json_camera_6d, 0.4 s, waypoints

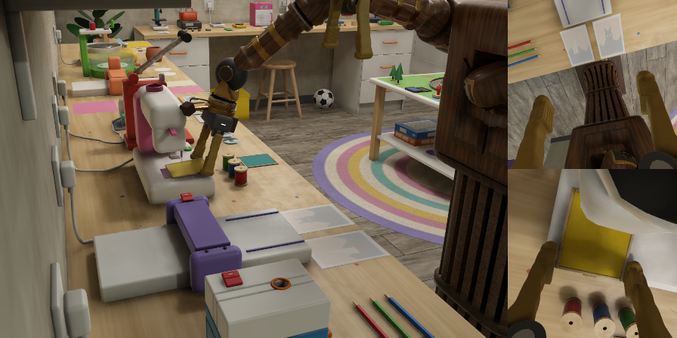R -117 -17 1169, -33 91 24, -35 -36 87, 80. L 156 -209 866, -1 93 38, -34 -35 87, 100. Camera 497, 1 -93 -38
{"right": {"position": [-0.117, -0.017, 1.169], "rotation": [-0.879, -0.199, -0.434, -0.347, -0.357, 0.867], "gripper": 0.080}, "left": {"position": [0.156, -0.209, 0.866], "rotation": [-0.940, 0.122, -0.319, -0.342, -0.355, 0.870], "gripper": 0.100}}

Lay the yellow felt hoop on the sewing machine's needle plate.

{"right": {"position": [-0.125, -0.014, 1.168], "rotation": [-0.877, -0.204, -0.435, -0.348, -0.354, 0.868], "gripper": 0.092}, "left": {"position": [0.156, -0.209, 0.866], "rotation": [-0.940, 0.122, -0.319, -0.342, -0.356, 0.870], "gripper": 0.100}}
